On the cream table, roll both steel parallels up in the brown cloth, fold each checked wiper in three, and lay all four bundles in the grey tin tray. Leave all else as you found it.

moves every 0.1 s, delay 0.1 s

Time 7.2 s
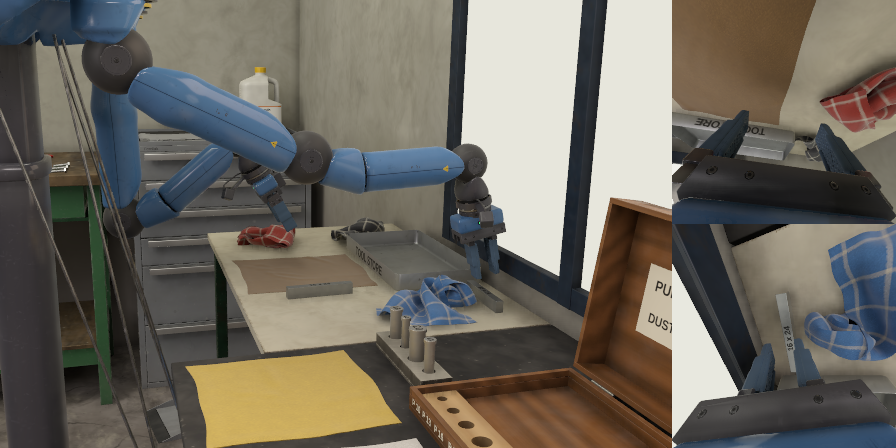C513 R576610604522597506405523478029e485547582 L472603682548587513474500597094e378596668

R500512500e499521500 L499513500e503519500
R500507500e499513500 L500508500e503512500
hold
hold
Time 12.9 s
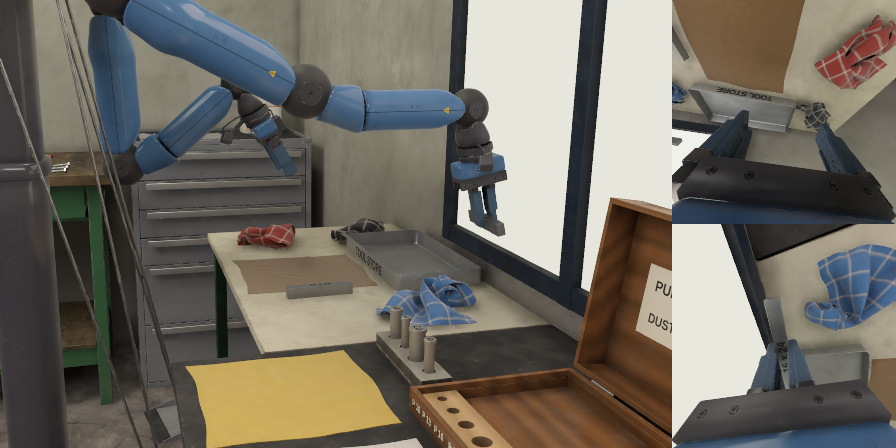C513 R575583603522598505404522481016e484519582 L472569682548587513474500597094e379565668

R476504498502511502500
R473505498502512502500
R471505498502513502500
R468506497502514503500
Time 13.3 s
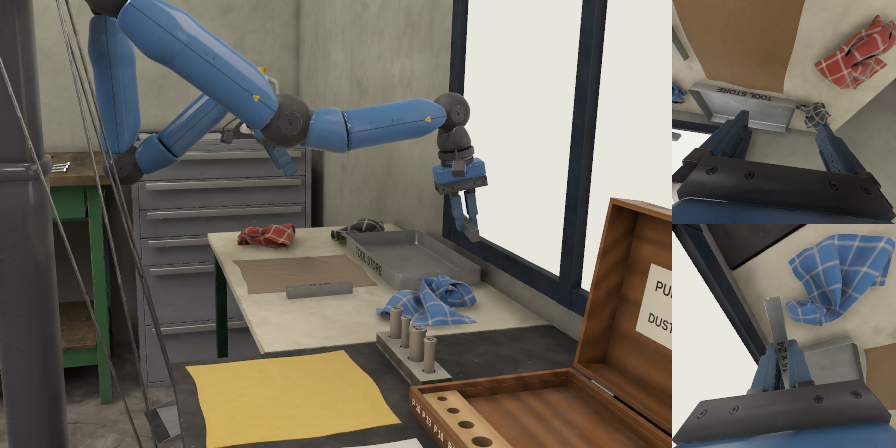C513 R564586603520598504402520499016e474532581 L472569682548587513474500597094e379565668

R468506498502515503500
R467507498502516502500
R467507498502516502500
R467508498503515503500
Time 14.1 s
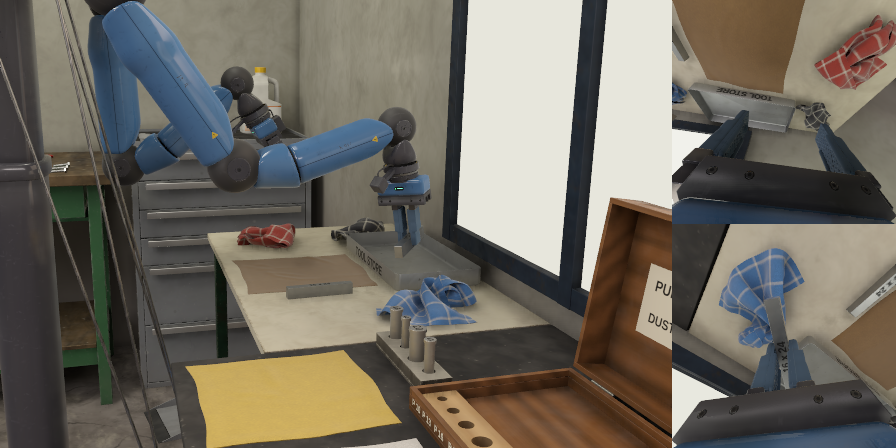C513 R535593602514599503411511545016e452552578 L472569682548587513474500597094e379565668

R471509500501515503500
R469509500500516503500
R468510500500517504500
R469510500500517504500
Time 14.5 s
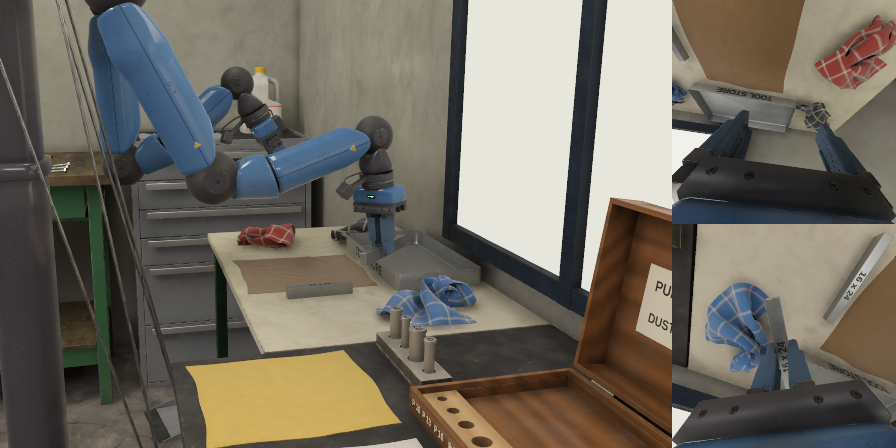C513 R522598603510599501424507565016e442557576 L472569682548587513474500597094e379565668

R469511500500517504500
R470511501500517503500
R472511501500515503500
R475511501500514503500
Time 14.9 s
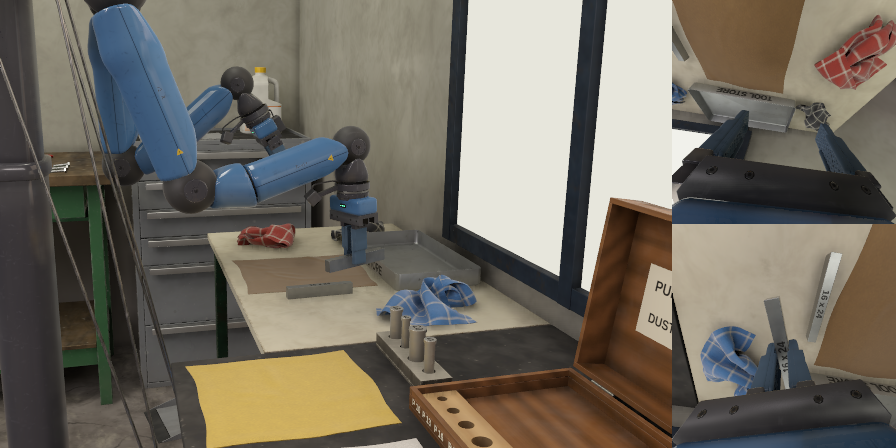C513 R508604603505600500444503583016e432560574 L472569682548587513474500597094e379565668

R478512500500512503500
R482511500501510502500
R486511500501508502500
R489512500500506501500
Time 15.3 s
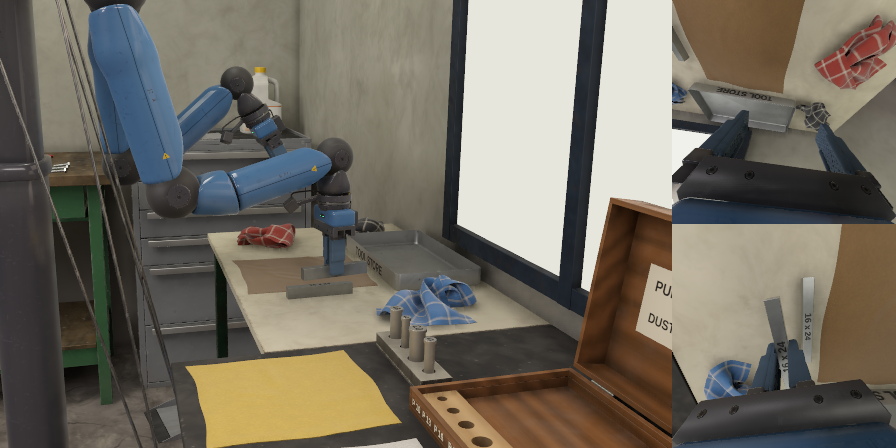C513 R499609604501600499459501591016e425562572 L472569682548587513474500597094e379565668

R492512500500504500500
R494511499500503500500
R496507499
hold
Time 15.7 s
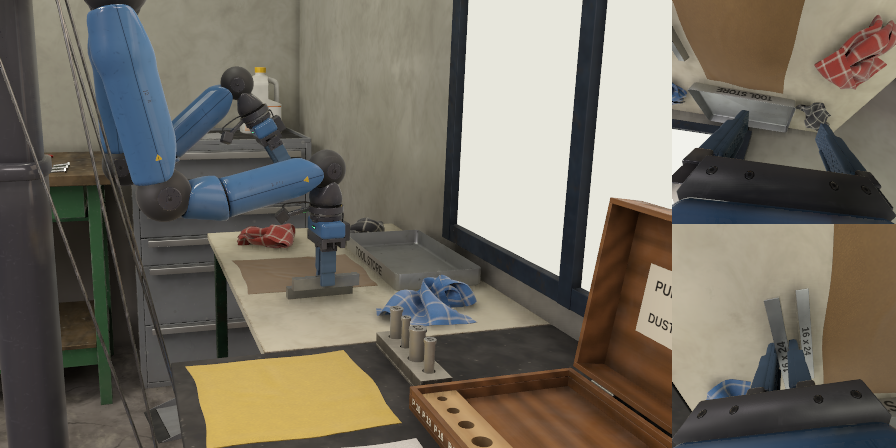C513 R495615604500600500468500595016e422563571 L472569682548587513474500597094e379565668

hold
hold
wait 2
R500501500500501500500
R500503500
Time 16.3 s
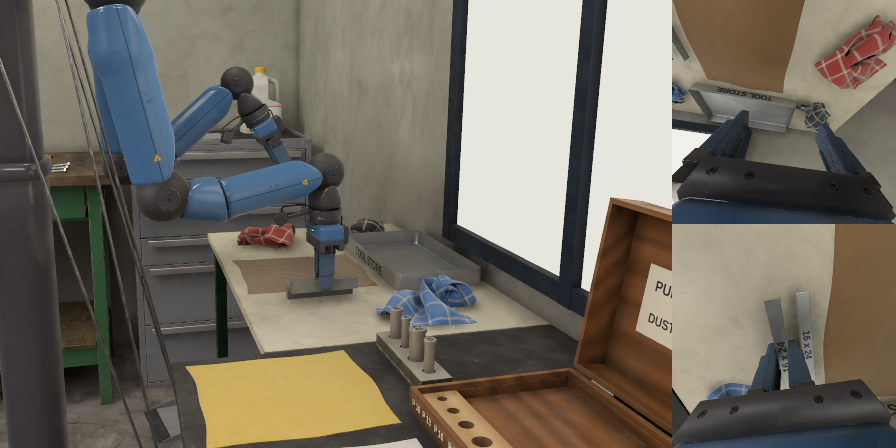C513 R494616604500600500468500595016e422563571 L472569682548587513474500597094e379565668

R500503500
R500503500
R500504500500501500500
R500504500
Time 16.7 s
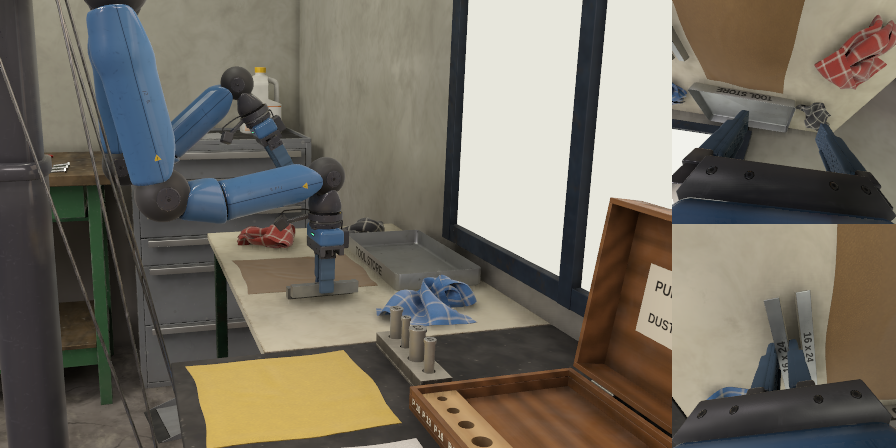C513 R495618604500600500469500595016e422563571 L472569682548587513474500597094e379565668

R500504500
R499503500500501499500
R499503500
R500502500
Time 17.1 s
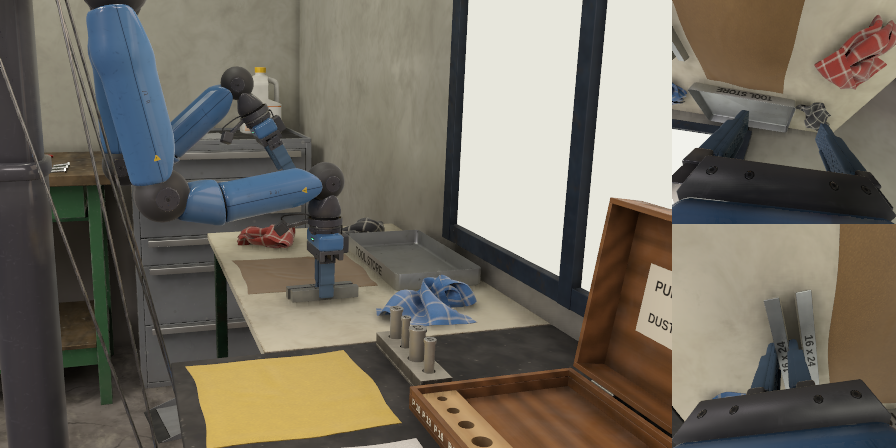C513 R495621604500600500471500596016e422563571 L472569682548587513474500597094e379565668

hold
hold
R500500500500500500510
R499500500500500500506
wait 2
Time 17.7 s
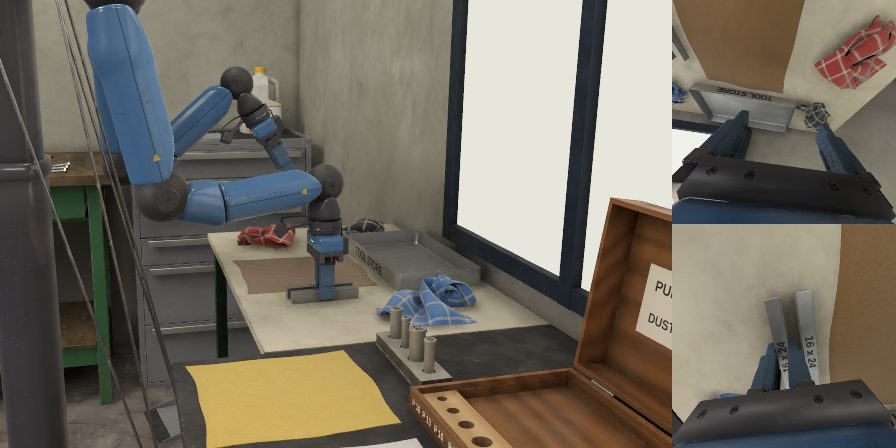C513 R495622604501600500471500596016e422563571 L472569682548587513474500597094e379565668

hold
hold
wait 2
R500496499
R500493499500500501500
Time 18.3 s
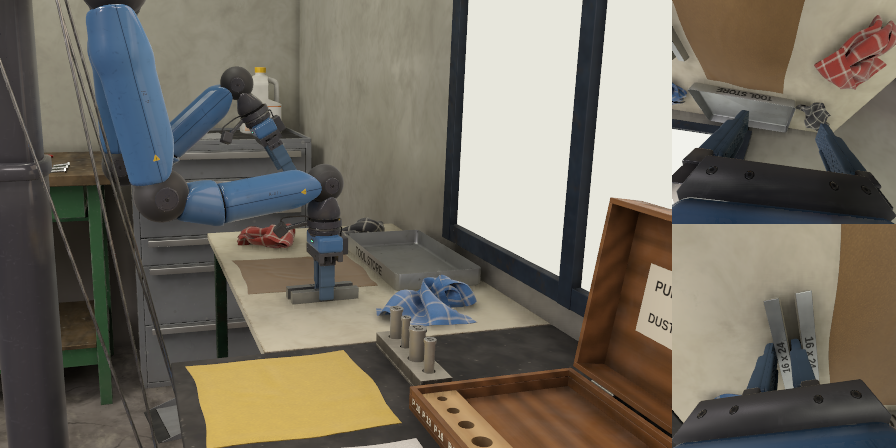C513 R494622604501600500471500596022e421563571 L472569682548587513474500597094e379565668

R500491500
R501490500
R500491500
R500493500501500500540
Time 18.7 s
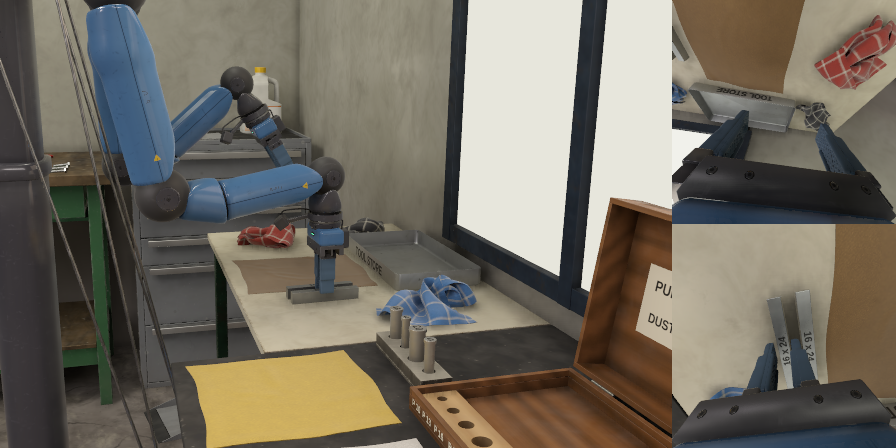C513 R495618604500600500471500596022e422563571 L472569682548587513474500597094e379565668

R499495502501500500540
R499497504500500500540
R498498506500500500540
R498498507500500500540
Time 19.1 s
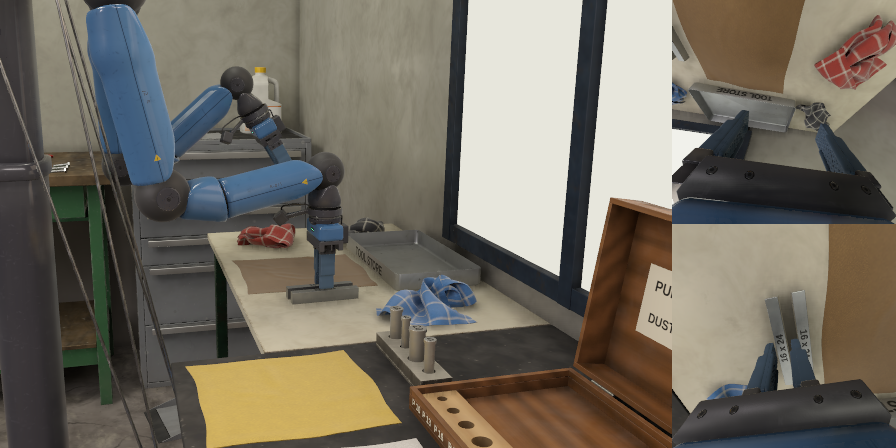C513 R494616605500600500471499596027e422563571 L472569682548587513474500597094e379565668

R498499506500500500530
R498500505
hold
R499499501
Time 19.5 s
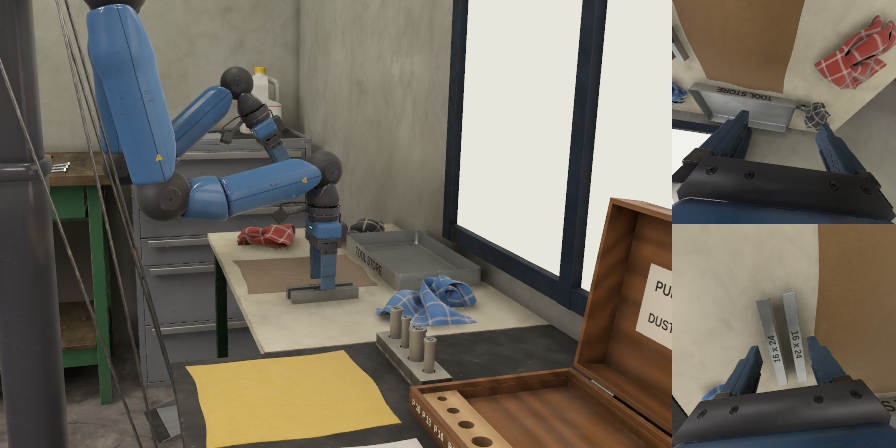C513 R493616607500600500471499596064e422563572 L472569682548587513474500597094e379565668

hold
hold
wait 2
R500504500
R500508500
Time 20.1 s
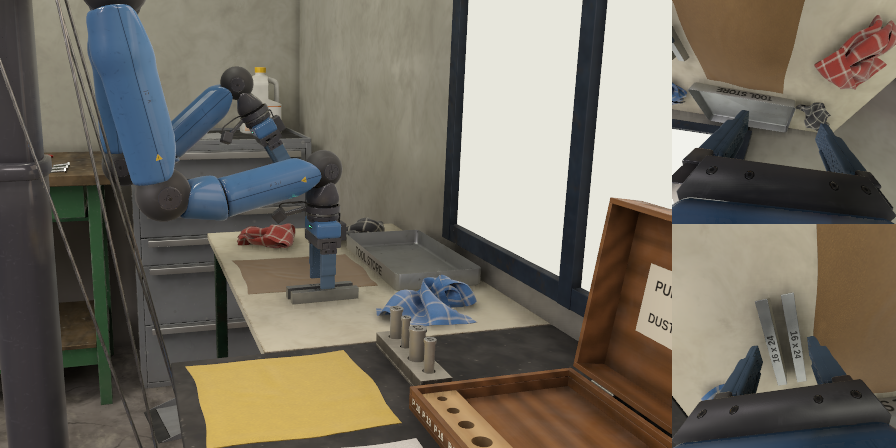C513 R493615608500600501471499596064e422563572 L472569682548587513474500597094e379565668

R500511500
R500512500499499500500
R500511500
R500509500
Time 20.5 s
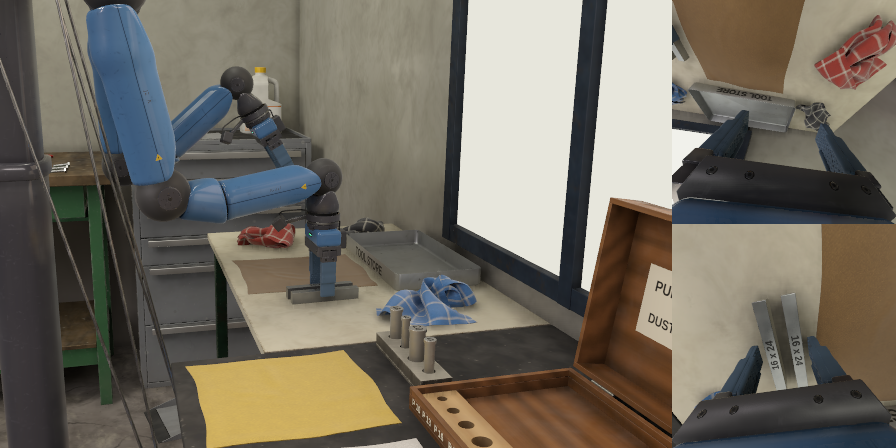C513 R493620607500600500470500595064e422563572 L472569682548587513474500597094e379565668

hold
hold
hold
R500500500500500500484
hold
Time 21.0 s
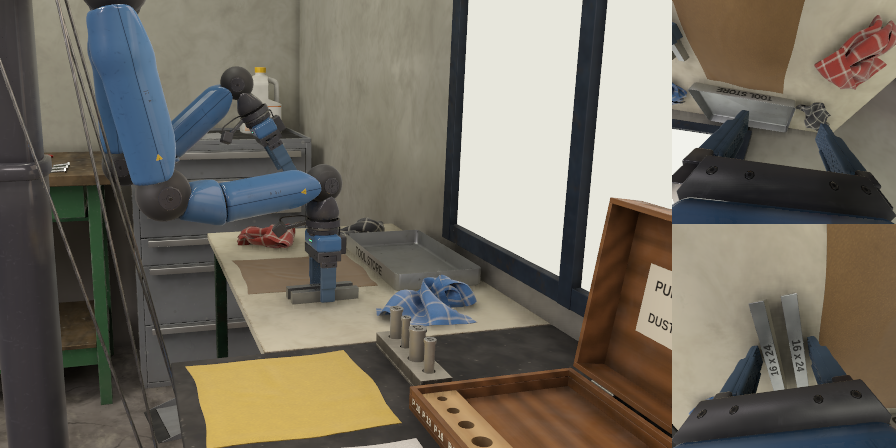C513 R493622607500600500470500595064e422563572 L472569682548587513474500597094e379565668

hold
hold
hold
hold
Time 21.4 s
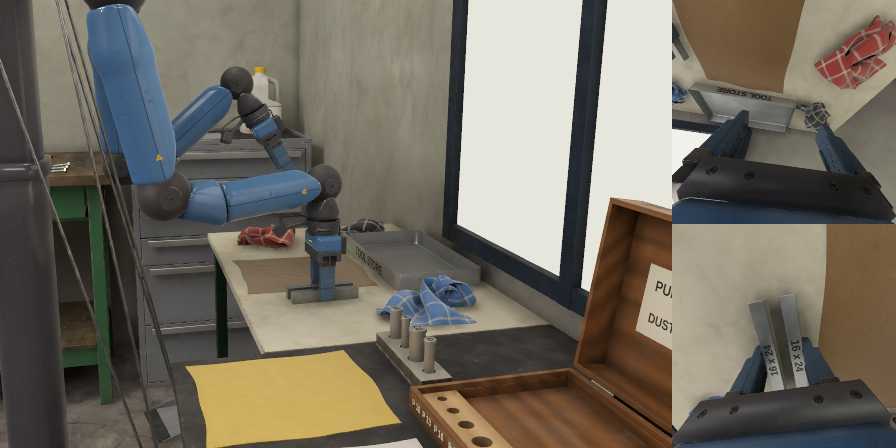C513 R493623608500600500470500595048e422563572 L472569682548587513474500597094e379565668

R500500499500500500493
hold
hold
hold
R500500500500500500494
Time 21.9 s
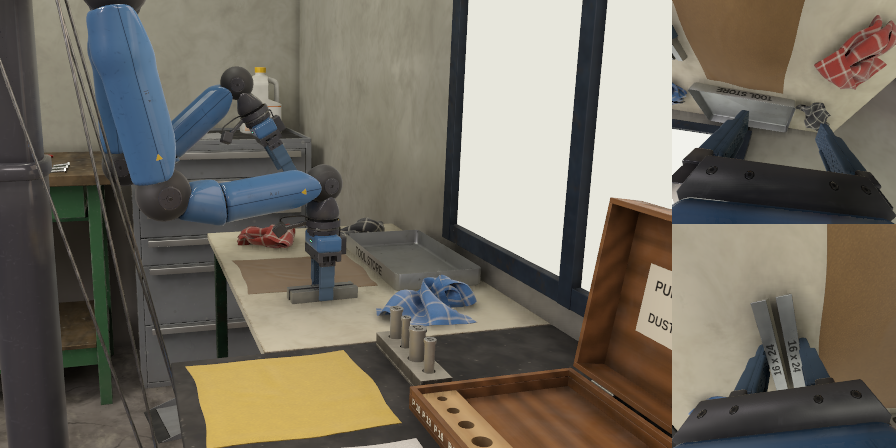C513 R493623607500600500470500595041e422563572 L472569682548587513474500597094e379565668

hold
hold
hold
R500499500500500500465
hold
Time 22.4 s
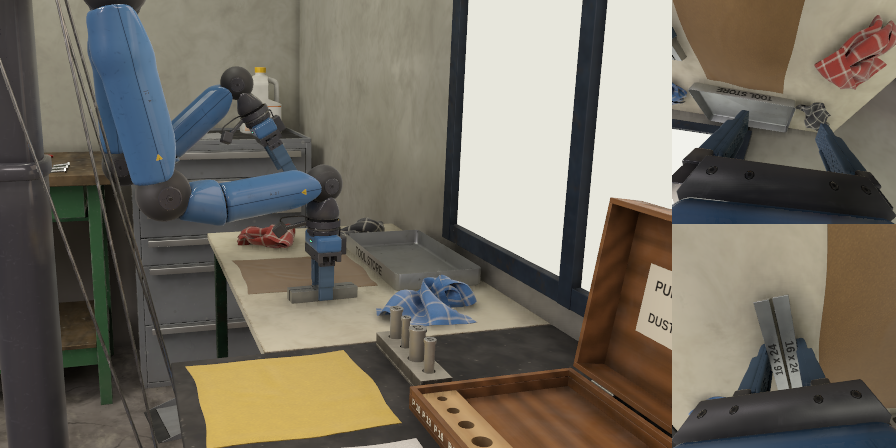C513 R493623607500600500470500595032e422563572 L472569682548587513474500597094e379565668

hold
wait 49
R499493502500499500500
R498486503500497500500
R498480504500495499500
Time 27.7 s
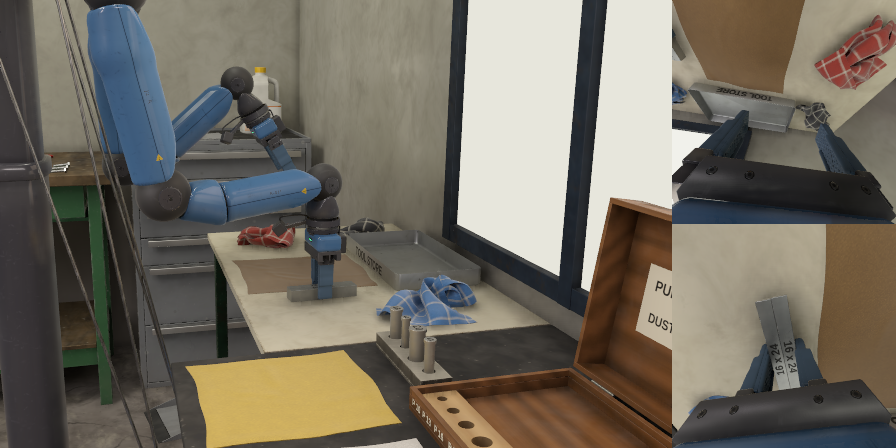C513 R493621608499600500469500595032e422563572 L472569682548587513474500597094e379565668

R497479505500494499500
R496484506500494500500
R495490507500493500500
R495494508500491500500
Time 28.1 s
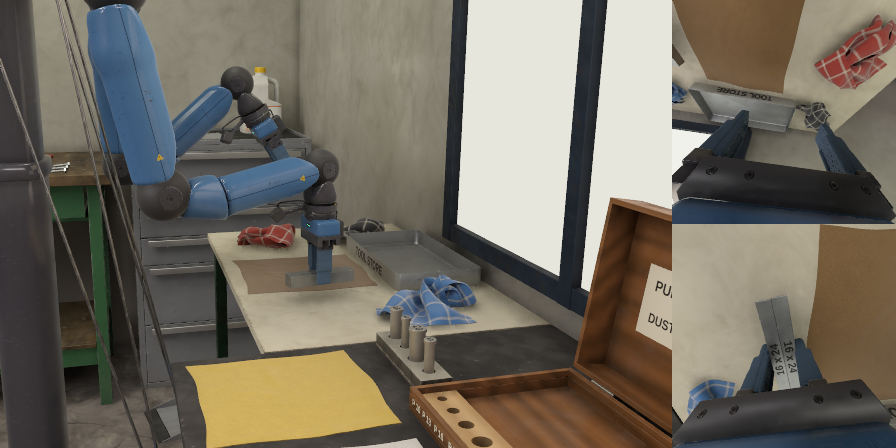C513 R492615610500600500460500592032e422563572 L472569682548587513474500597094e379565668

R495496509500490500500
R495496510501489500500
R493496511500487500500
R492496512500486500500
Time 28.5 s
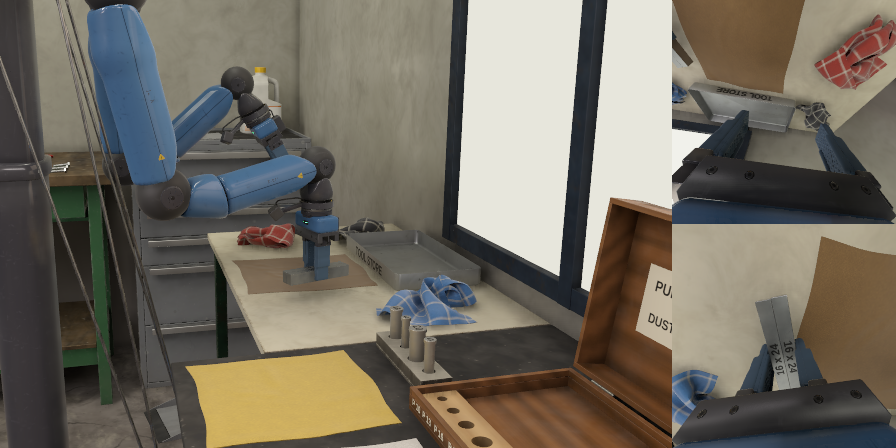C513 R490614614500600500448500585032e422563573 L472569682548587513474500597094e379565668

R493496513500485500500
R493497514500484500500
R492497514500484500500
R491497515501483500500
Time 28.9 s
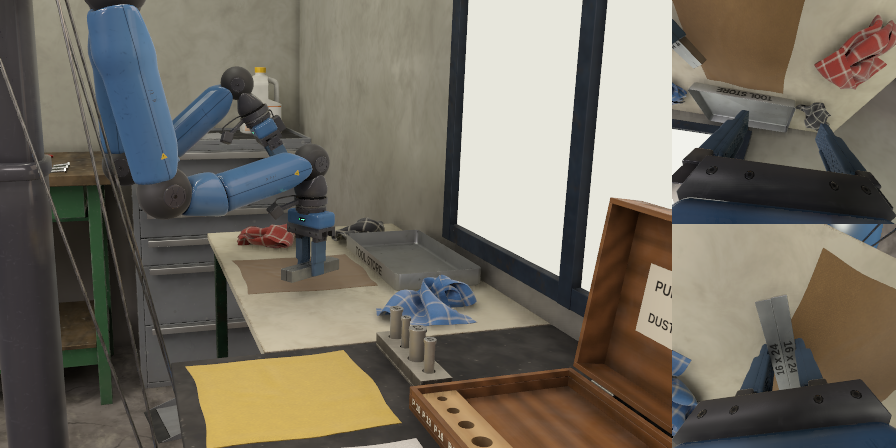C513 R487614621500600500427500568032e422563575 L472569682548587513474500597094e379565668

R491496515501482500500
R491496515500482500500
R491497515500483500500
R491497516500483500500
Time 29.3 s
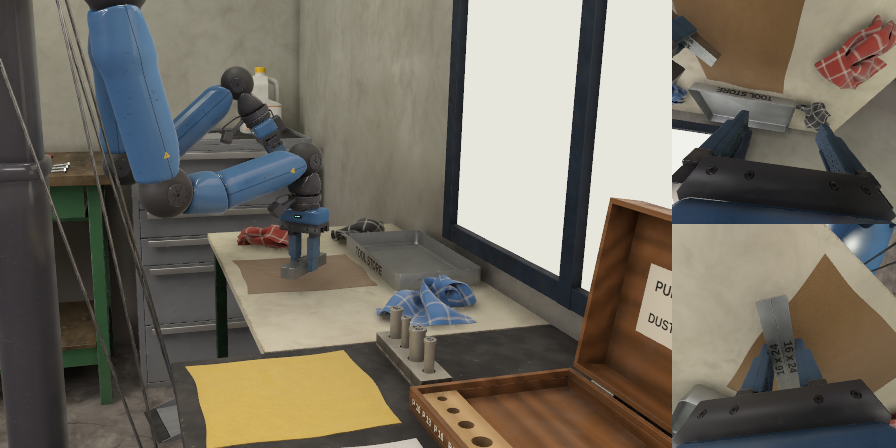C513 R483614628500600500411500545032e422563576 L472569682548587513474500597094e379565668

R491496516500483500500
R491497515500483500500
R491497515500484500500
R491497515500485500500 L499499499
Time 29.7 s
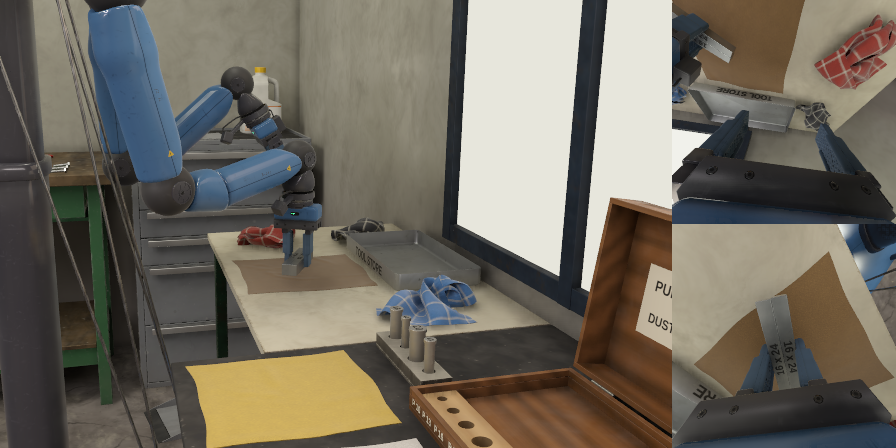C513 R480614635500600500402500520032e422562579 L472569682548587513474500597094e379565668

R492497515501486500500
R491500515501486500500
R490503515500486500500
R489506516500486500500
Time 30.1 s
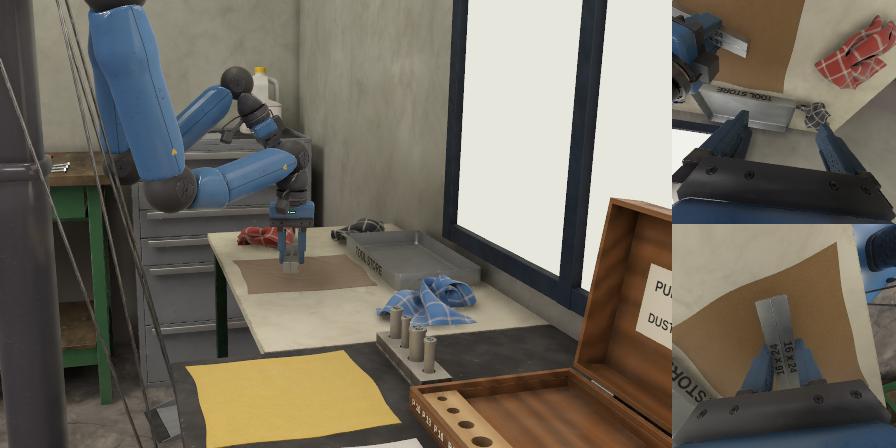C513 R476615642500600500400500498032e423562582 L472569682548587513474500597094e379565668

R489507515500487500500
R491506513500489500500
R493505510501492500500
R496502505501496500500
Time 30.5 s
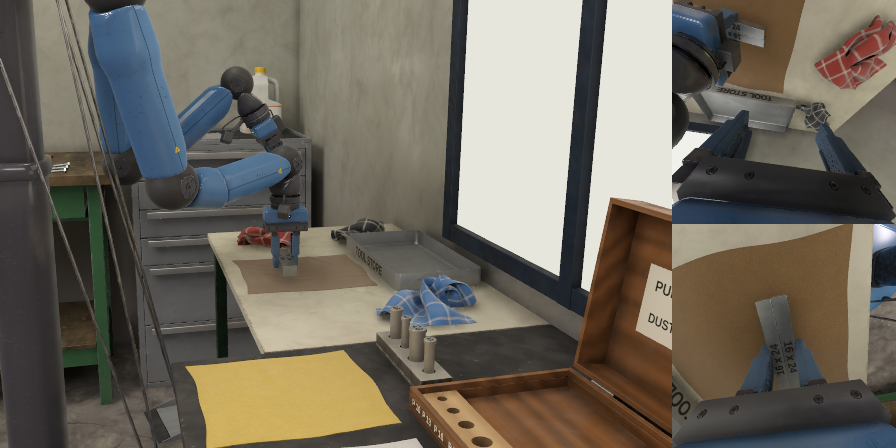C513 R472618648500600500402500480032e423561585 L472569682548587513474500597094e379565668

hold
hold
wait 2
R502497500
R504498501500499499500
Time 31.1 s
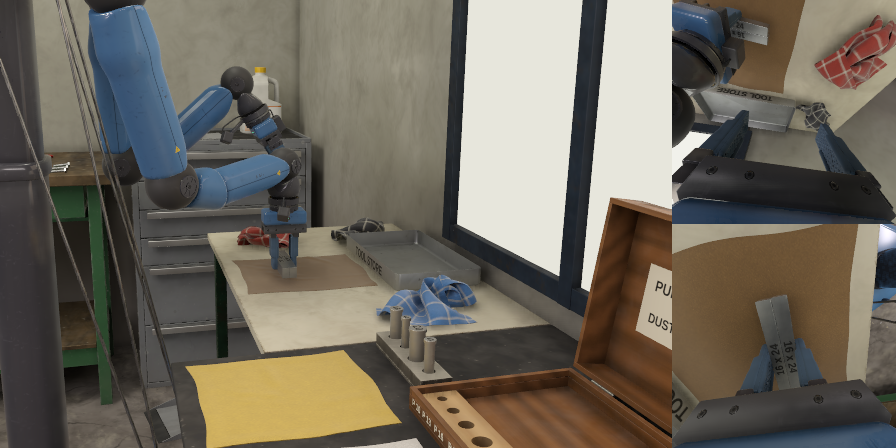C513 R472620649500600500403500477032e423561585 L472569682548587513474500597094e379565668

R505498501
R505498501500500500500
R505498502
R505498502
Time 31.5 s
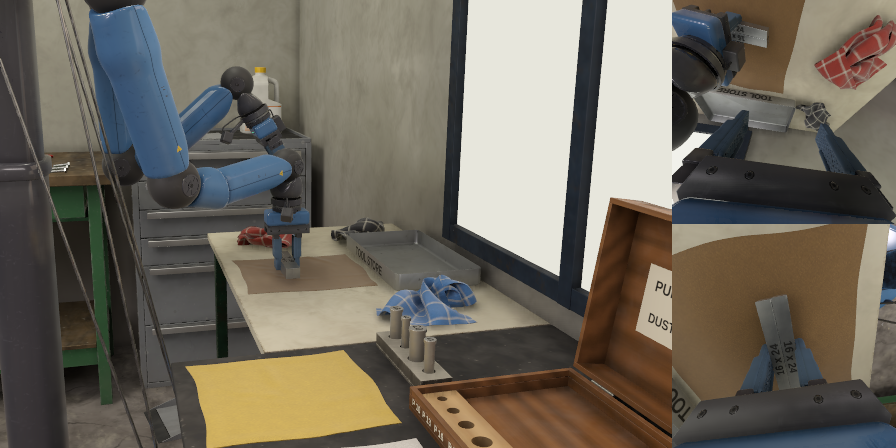C513 R474620649500600500403500476032e424560586 L472569682548587513474500597094e379565668

R505498501
R504499500
R502500500
R500500500
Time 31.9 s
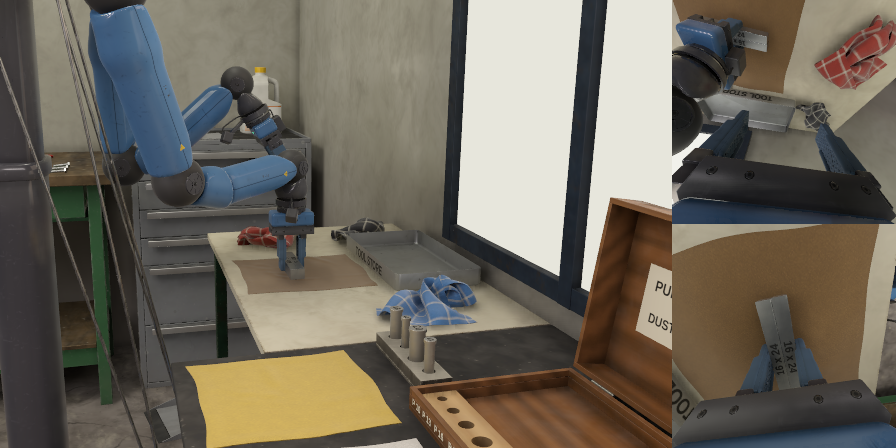C513 R476621650500600500403500476032e426560587 L472569682548587513474500597094e379565668

R500500500
R499500500
hold
hold
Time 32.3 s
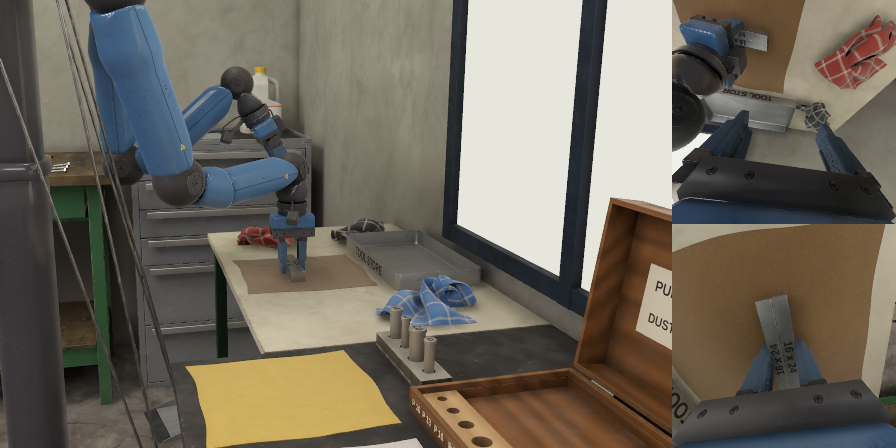C513 R476622650500600500403500476032e426560587 L472569682548587513474500597094e379565668

R500497500
hold
R499499500
hold
R499499500
hold
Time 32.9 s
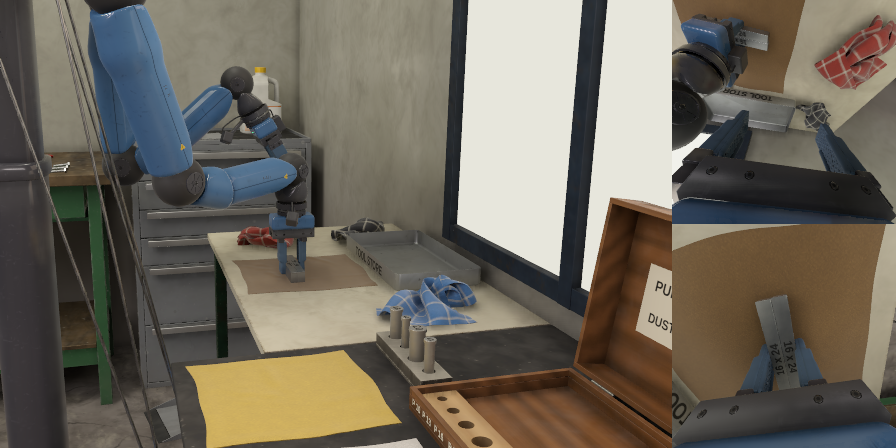C513 R476622650500600500403500476032e426560588 L472569682548587513474500597094e379565668

hold
R500500500500500500500
hold
hold
hold
R500500500500500500512
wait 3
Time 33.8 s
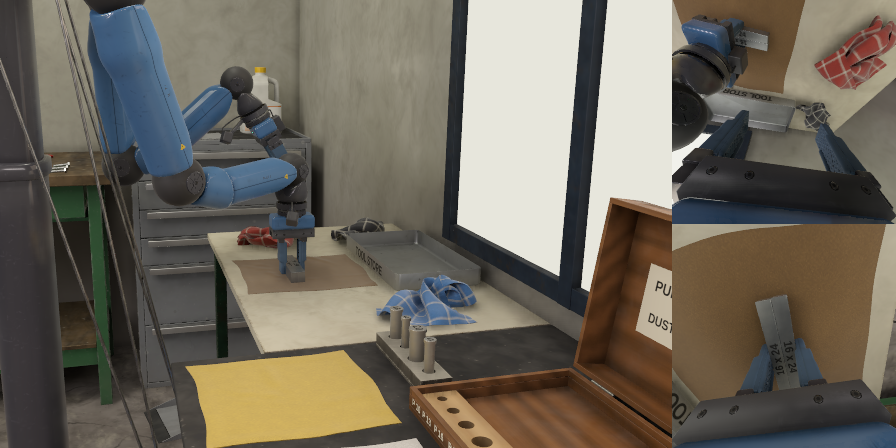C513 R476623650500600500403500476032e426559588 L472569682548587513474500597094e379565668

hold
hold
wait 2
R499495500 L498503499501502501460
R499492499 L497506498502506503460
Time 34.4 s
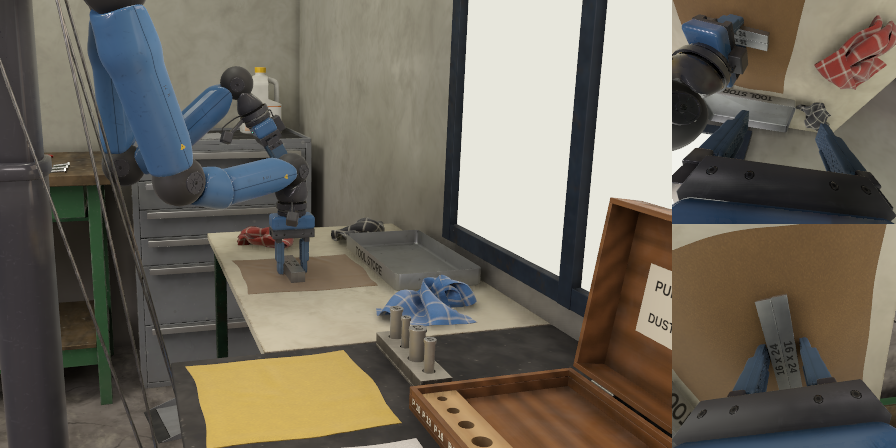C513 R476622650500600500403500476044e426559588 L472569682548587513475500597094e379565668

R500491499 L495509498503508504460
R500491499 L494511498503509504500
R500491499 L493512497503511505460
R500491499 L493513497504512506462
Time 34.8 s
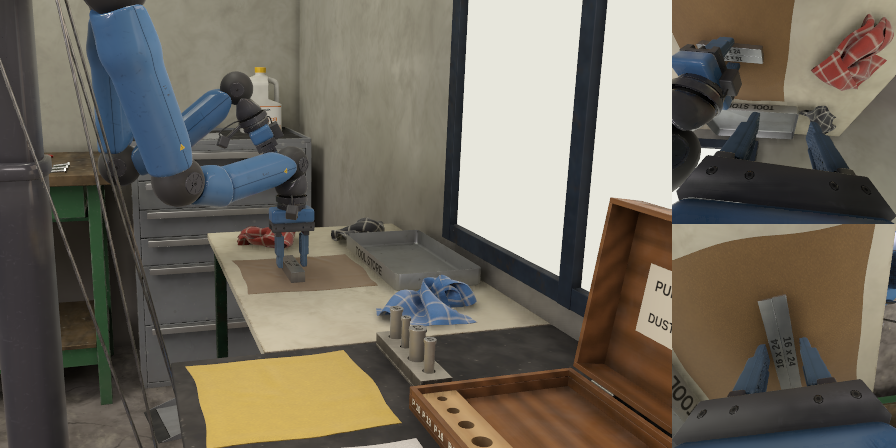C513 R476619650500600500403500476044e426560587 L470573681545589511485495599066e377565668

R500491499 L492514496505513506500
R500492499 L492515496505514506500
R499493499 L492515496504513506500
R499495498500500500484 L492514496504513507500
